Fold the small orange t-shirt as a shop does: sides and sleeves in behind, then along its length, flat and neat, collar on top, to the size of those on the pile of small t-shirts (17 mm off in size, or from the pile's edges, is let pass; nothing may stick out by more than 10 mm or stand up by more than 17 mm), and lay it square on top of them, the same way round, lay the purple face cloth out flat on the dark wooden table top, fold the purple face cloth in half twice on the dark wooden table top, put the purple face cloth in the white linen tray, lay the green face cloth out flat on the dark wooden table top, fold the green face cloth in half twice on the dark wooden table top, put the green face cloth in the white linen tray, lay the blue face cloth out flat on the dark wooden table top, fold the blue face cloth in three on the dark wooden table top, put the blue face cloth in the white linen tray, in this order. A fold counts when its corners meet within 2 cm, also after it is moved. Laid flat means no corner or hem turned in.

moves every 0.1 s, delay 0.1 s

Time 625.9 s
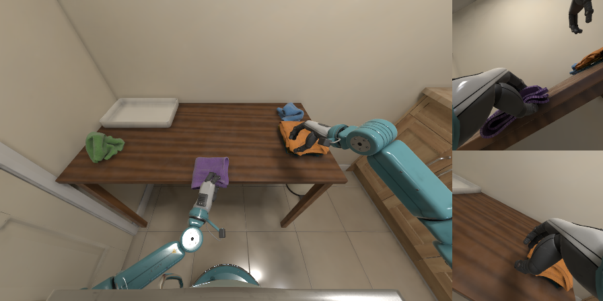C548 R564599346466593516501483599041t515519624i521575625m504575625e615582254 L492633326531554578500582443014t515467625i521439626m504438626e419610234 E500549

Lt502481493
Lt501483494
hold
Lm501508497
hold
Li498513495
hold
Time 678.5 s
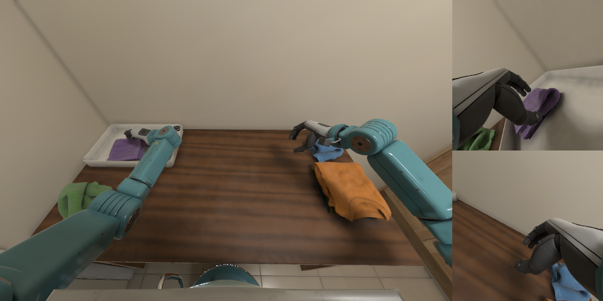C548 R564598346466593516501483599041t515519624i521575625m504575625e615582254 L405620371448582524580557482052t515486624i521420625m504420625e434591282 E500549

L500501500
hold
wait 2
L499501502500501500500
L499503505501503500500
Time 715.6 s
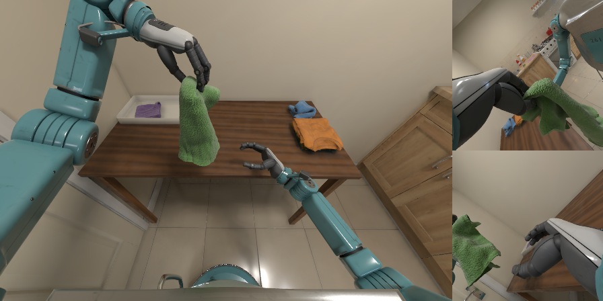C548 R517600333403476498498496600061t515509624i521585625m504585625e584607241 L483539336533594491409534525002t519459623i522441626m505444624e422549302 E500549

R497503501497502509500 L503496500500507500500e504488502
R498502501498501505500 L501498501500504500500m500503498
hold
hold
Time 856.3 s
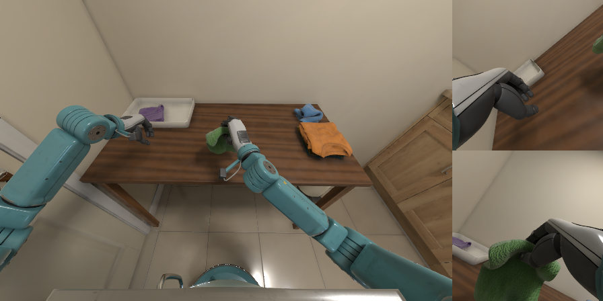C548 R499587351460556572501421562006t515537623i521558626m504559625e574604261 L428596352508598517500517401020t515470624i521436625m504436625e387581263 E500549

R487497514 L489507515500490502500m500505500
R483497518 L486508518500488503500t500495500i500505500m500505500
R481497519 L484509519499487503500t500499500i500501500m500501500
R481497519 L483509520499486503500t500494498i500504499m500502499
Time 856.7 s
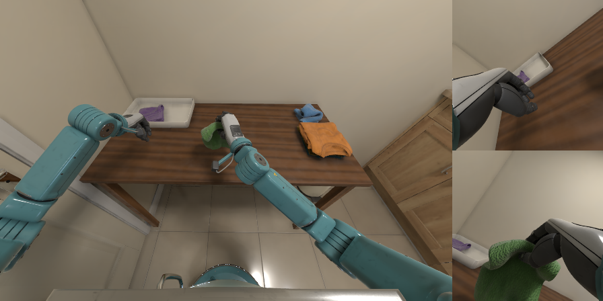C548 R492586358460556572501421562006t515537623i521558626m504559625e567602266 L423599359502598517515517403009t515465625i521441625m504441625e392582267 E500549

R482496519 L483509520500486503500t500499500i500502500m500502500
R483496519 L484509519500487503500t500495498i500503499m500502499
R486497515 L488507516500489503500t501490497i500506498m500504499
R489498511 L491505511500492502500t500501500i500500501m500500501
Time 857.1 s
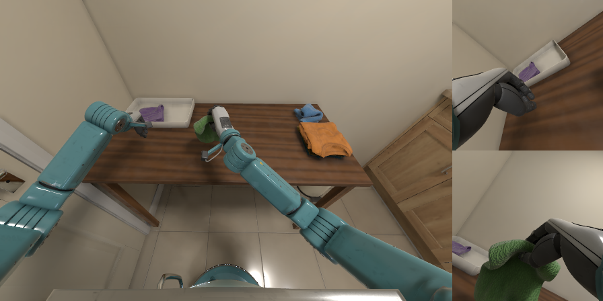C548 R486584365460556572501421562006t515537623i521558626m504559625e560600271 L417603366496599516531517406002t515461623i521444624m504443625e396583272 E500549

R494499506 L495502506500496501500t500499500i500501500m500501500
Lt500506502i500498501m500498501
Lm500499500
Lt500504501
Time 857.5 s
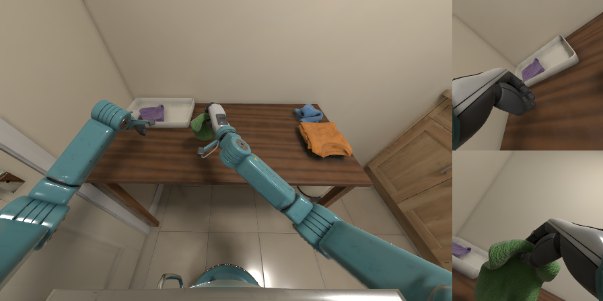C548 R484584367460556572501421562006t515537623i521558626m504559625e557598273 L415604368494599516536517408003t515462624i521444625m504443625e398582274 E500549

hold
hold
R507500500500501500500e507499501 L508501503500501500500
R515500499500502500500 L517501507500504500500
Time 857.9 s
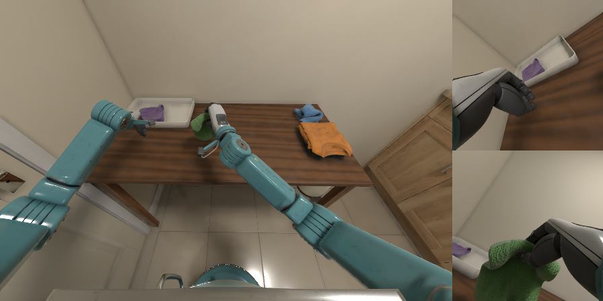C548 R485584367460556573501421562006t515537623i521558626m504559625e558598273 L416604369494599516535517408005t515464624i521443625m504443625e399583275 E500549

R525500499500504500500 L527501512500507500500
R531501499500505500500 L533501515500508500500
R534500499500506500500 L537501516500509500500
R534499499500506500500 L538500516501509500500
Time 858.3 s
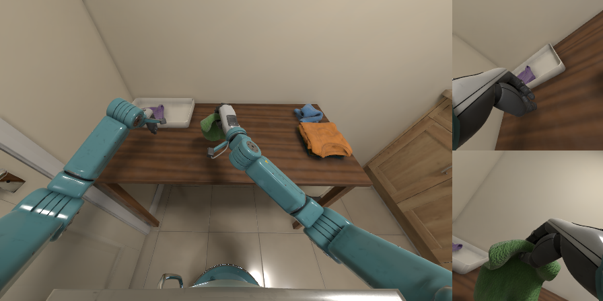C548 R497584367465556575505421561006t515537623i521558626m504559625e565600270 L429604374496599516525517405006t515464624i521443625m504443625e406582280 E500549

R534500499500506500500e519503493 L538501516501509500500
R534500499500506500500e520502493 L538502516500509500500
R534500499500506500500e519502492 L538501516500509500500
R533500499500506500500e517502491 L536501515500509500500
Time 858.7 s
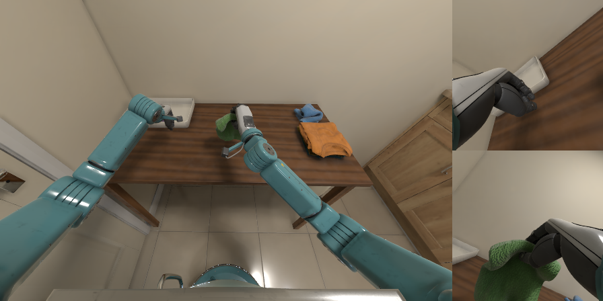C548 R509584366471556577509421561006t515537623i521558626m504559625e571601267 L443605380498599517514517402006t515464624i521443625m504443625e413581285 E500549

R527500499500505500500e513501492 L530501512501508500500
R519500499500504500500e509501494 L522501509501506500500
R510500500 L511500505
hold
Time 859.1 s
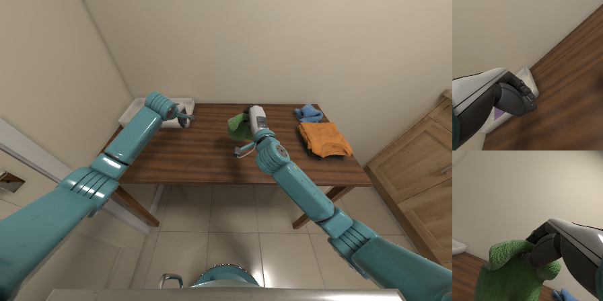C548 R520584366476556579514421560006t515537623i521558626m504559625e577601264 L455605385499598518504518402006t515464624i521443625m504443625e421579290 E500549

R500500500
hold
hold
hold
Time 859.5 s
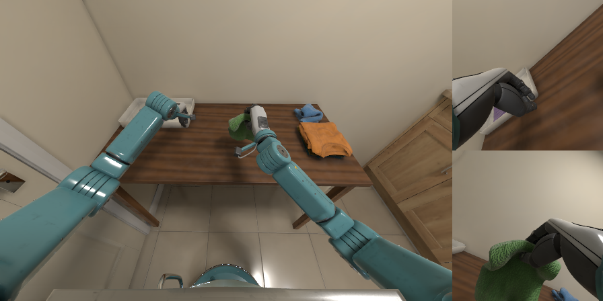C548 R520584366476556579514421560006t515537623i521558626m504559625e577601264 L455605385499598518504518402006t515464624i521443625m504443625e421579290 E500549

hold
hold
hold
hold
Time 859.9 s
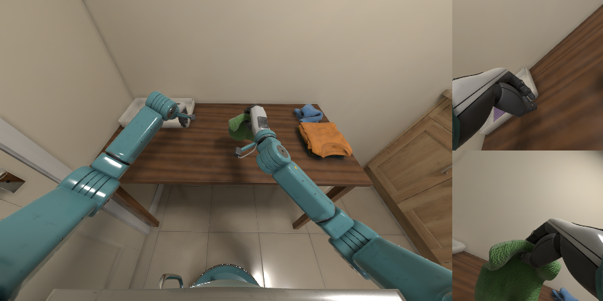C548 R520584366476556579513421560006t515537623i521558626m504559625e577601264 L455605385499598518504518402006t515464624i521443625m504443625e421579290 E500549

hold
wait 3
B504501502
B514504506
B526508512
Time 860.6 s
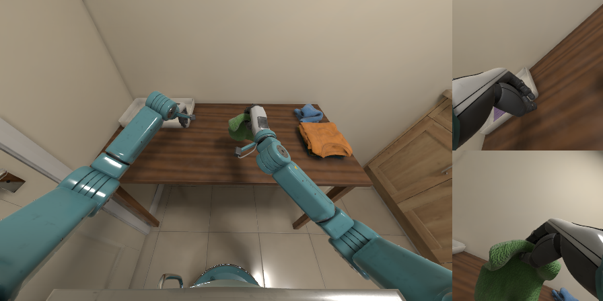C548 R520584366476556579514421560006t515537623i521558626m504559625e577602264 L455605385499598518504518402006t515464624i521443625m504443625e421579290 E500549

B537512517
B546516522
B553518526
B558520528
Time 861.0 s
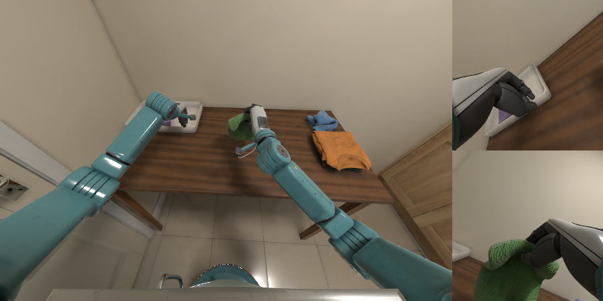C548 R520584366476556579514421560006t515537623i520558626m504559625e575601268 L454605385499598518504518402006t515464624i521443625m504443625e419579293 E500549

B560521528
B560520528
L500500500 B557519528
B552518525
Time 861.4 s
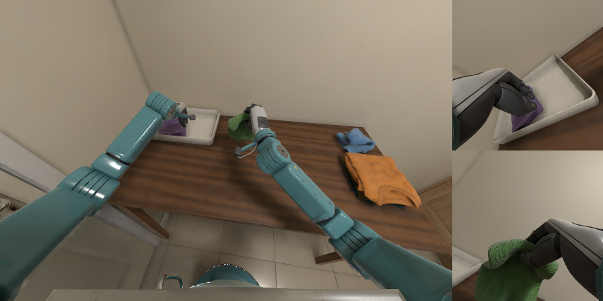C548 R520584366476556579513421560006t515537623i520558626m504559625e576601268 L455605385499598518504518402006t515464624i521443625m504443625e419579292 E500549

B544515521
B535512517
B524508512
B512504506
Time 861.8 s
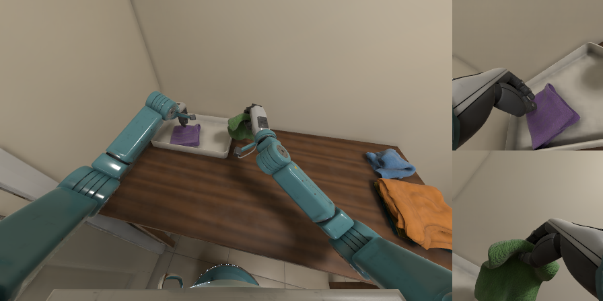C548 R520584366476557579514421560006t515537623i520558626m504559625e577601265 L455605385499598518504518402006t515464624i521443625m504443625e421579290 E500549

hold
hold
hold
hold
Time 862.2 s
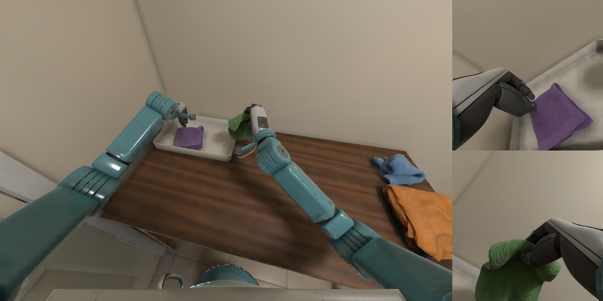C548 R520584366476556579514421560006t515537623i520558626m504559625e577601264 L455605385499598518504518402006t515464624i521443625m504443625e421579290 E500549

hold
hold
hold
hold
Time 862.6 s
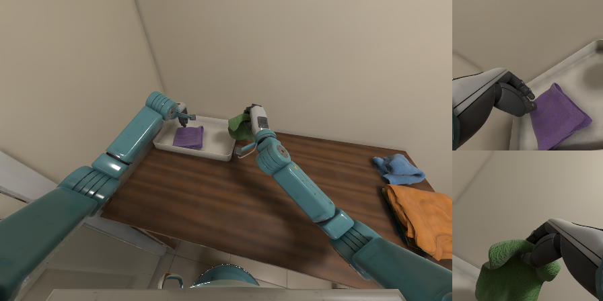C548 R520584366476556579514421560006t515537623i520558626m504559625e577601264 L455605385499598518504518402006t515464624i521443625m504443625e421579290 E500549

hold
hold
hold
hold
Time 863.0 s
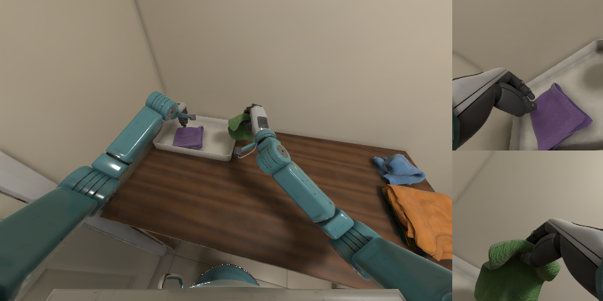C548 R520584366476556579514421560006t515537623i520558626m504559625e577601264 L455605385499598518504518402006t515464624i521443625m504443625e421579290 E500549

hold
hold
L500504502
L499509504499500500500
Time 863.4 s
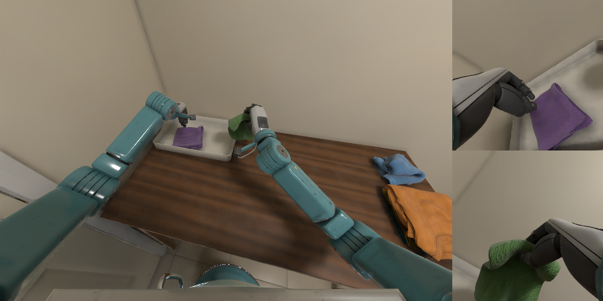C548 R520584366476556579514421560006t515537623i520558626m504559625e577601264 L455605385499598518504518402006t515464624i521443625m504443625e421579290 E500549

L499516505498500500500
L499520506497500500500
L500522506497500500500
L500521506497500500500
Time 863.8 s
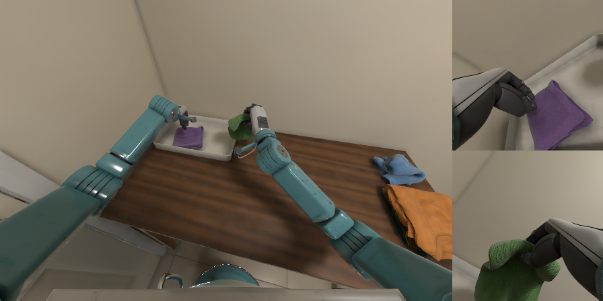C548 R520584366476556579514421560006t515537623i520558626m504559625e577601264 L454612387499599515504515401006t515464624i521443625m504443625e424579291 E500549

L499521504497500500500
L500521503498500500500
L500522501499500500500
L500522500
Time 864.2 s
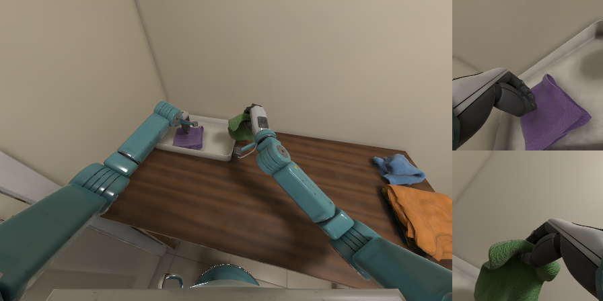C548 R520584366476556579514421560006t515537623i520558626m504559625e577601264 L454620389499599511504511401006t515464624i521443625m504443625e427579292 E500549

L500518500
L500513500
L500507500
hold
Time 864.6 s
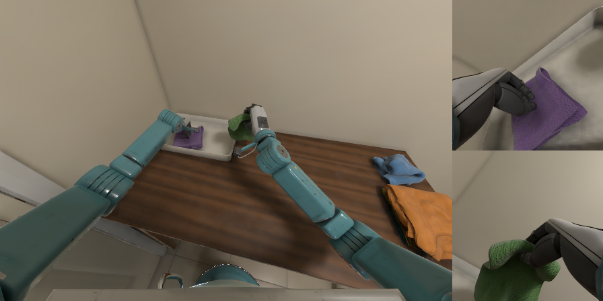C548 R520584366476556579514421560006t515537623i520558626m504559625e577601264 L454628389499599511504511401005t515463624i521443625m504443625e429580291 E500549

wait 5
L500501499t500500501
hold
hold
L499500500
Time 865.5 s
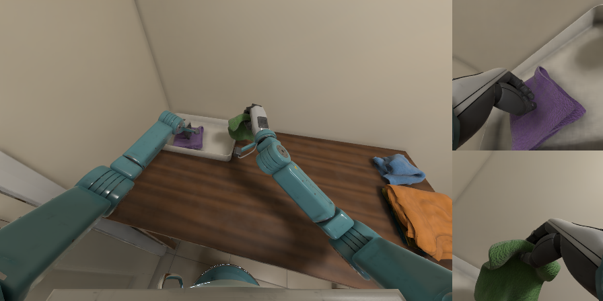C548 R520584366476556579514421560006t515537623i520558626m504559625e577601264 L454628388499599511504511401005t515463625i521443625m504443625e429580291 E500549

hold
L498500500500502500500t499501500
L496500500500503500500
L493500500500505500500
L491500499500506500500
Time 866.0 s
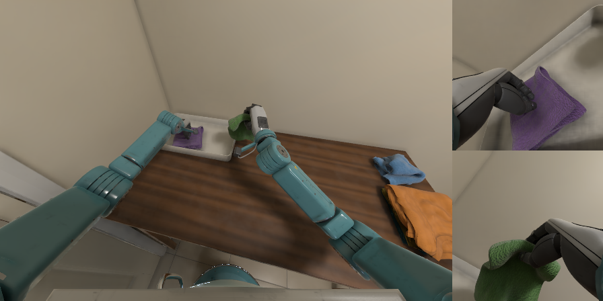C548 R520584366476556579514421560006t515537623i520558626m504559625e577601264 L453628388500599511501511401005t515463625i521443625m504443625e427580291 E500549

L491501499499507500500t500501499
L491501499499508500500
L491500500500508499500
L490501499500507500500
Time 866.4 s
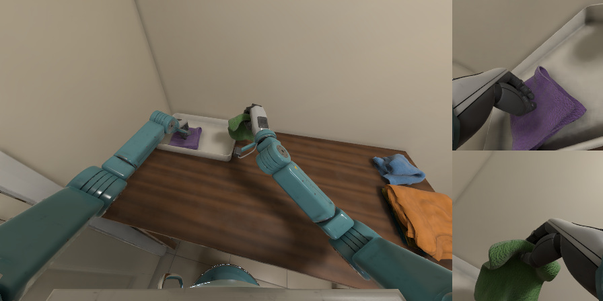C548 R520584366476556579514421560006t515537623i520558626m504559625e577601264 L450628388501599510490510401005t515463624i521443625m504443625e423580290 E500549

L490501499500507500500
L491500499500507500500t500498499i500503499m500501499
L490500499500507500500t501493498i500506498m500503499
L490500499500507500500t501488496i499509497m500504498
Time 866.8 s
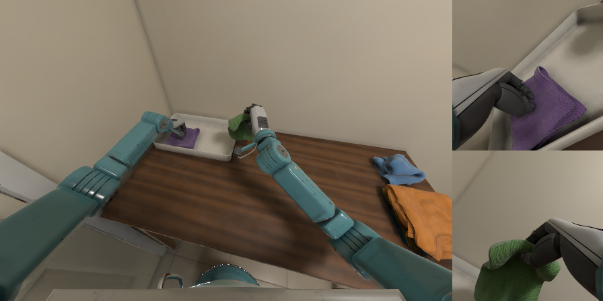C548 R520584366476556579514421560006t515537623i520558626m504559625e577601264 L446628388502599510480510402003t515462623i521445625m504444625e420579290 E500549

L492500500500506500500t501486495i499509496m500505498
L494500500500504500500t501490497
Lt501493498i500505498m500501500
Lt501496499i500504499
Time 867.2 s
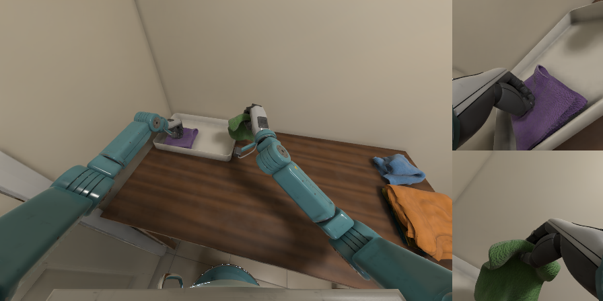C548 R520584366476556579514421560006t515537623i520558626m504559625e577601264 L443628388503599510473510404000t515456622i521448624m504448623e418578290 E500549

Lt501498500i500503500m500499501
Lt501501500i500502499
Lt501501501i500502500m500499501
Lt501502501i500501500m500499501
L500499500t500504501i500498500m500497501
L500498500t500508501i500493500m500493501
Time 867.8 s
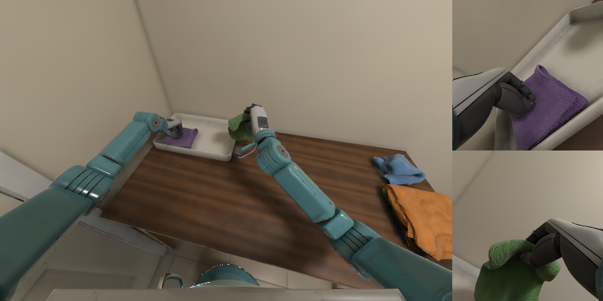C548 R520584366476556579514421560006t515537623i520558626m504559625e577601264 L443628388503599510473510404000t515459623i521447625m504446625e418578290 E500549

L500497500t500509501i500491501m500492501
L500494500i500494501
L500489500t500505500i500496500m500497500
L500483500
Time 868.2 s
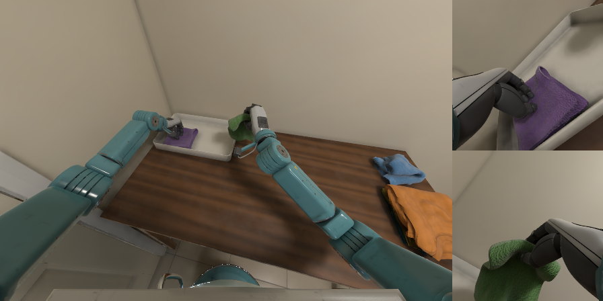C548 R520584366476556579514421560006t515537623i520558626m504559625e577601264 L443626388503599510473510404014t515468624i521439625m504438625e418577290 E500549

L500478500t500501500i500499500
L499481500
L500490500
hold
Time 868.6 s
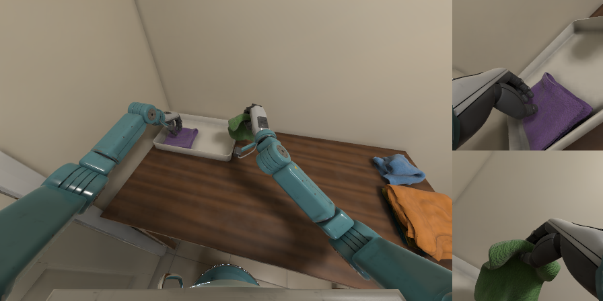C548 R520584366476556579514421560006t515537623i520558626m504559625e577601264 L443619388503599510473510404016t515469624i521438625m504438625e416576290 E500549

hold
hold
L499493498501499499500
L499485496502497499500
L499477493503494499500e486500494
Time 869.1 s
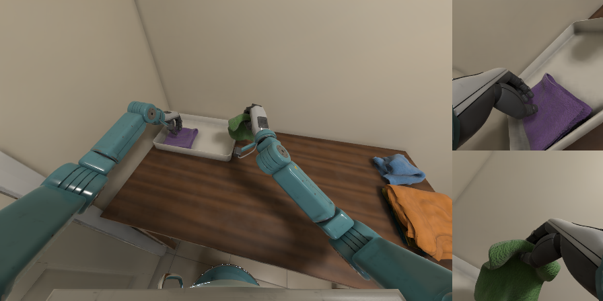C548 R520584366476556579514421560006t515537623i520558626m504559625e577601264 L443618387503599511474511404016t515469624i521438625m504438625e415576290 E500549

L499472490503492499500e484501492
L498470487503492499500
L498470485504492499500
L498471483503493500500
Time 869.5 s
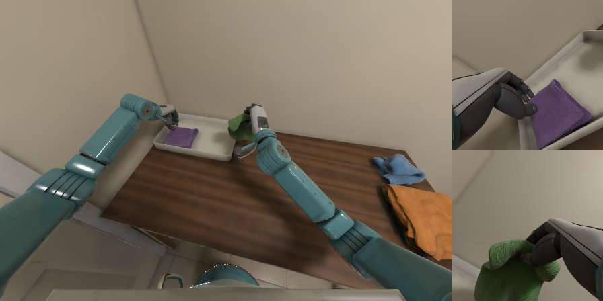C548 R520584366476556579514421560006t515537623i520558626m504559625e577601264 L442606384503599515484516403016t515469624i521438625m504438625e409577287 E500549

L499473482503493500500
L500479483502495500500
L500486487501496500500
L500493493
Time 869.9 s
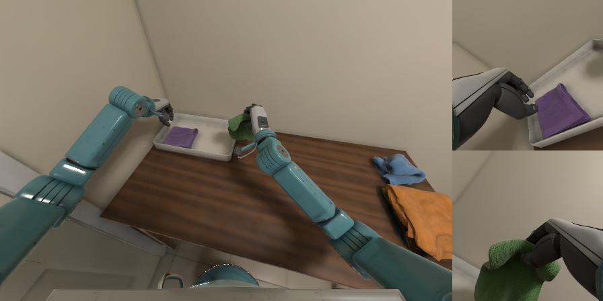C548 R520584366476556579514421560006t515537623i520558626m504559625e577601264 L441595376502598521494521402016t515469624i521438625m504438625e404578283 E500549

hold
L500500500
hold
hold
hold
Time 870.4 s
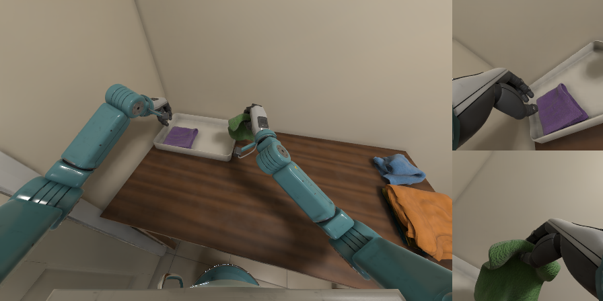C548 R520584366476556579514421560006t515537623i520558626m504559625e577601264 L441594375501598520495521402016t515469624i521438625m504438625e404578283 E500549

R495500504
R489500508
R483500514501500500500
R480499518502500499500
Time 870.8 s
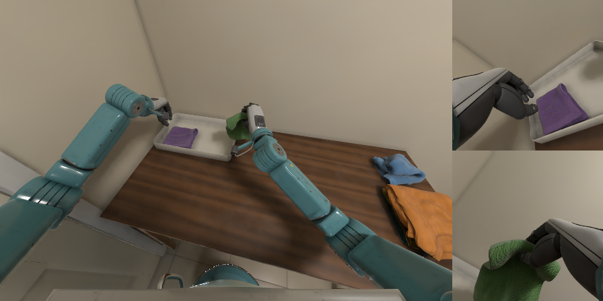C548 R516584369476556579514421560006t515537623i520558626m504559625e573601267 L441594375501598520495520402016t515469624i521438625m504438625e404578283 E500549

R478500519
R478500519502500500500
R479500519
R481499519502500500500
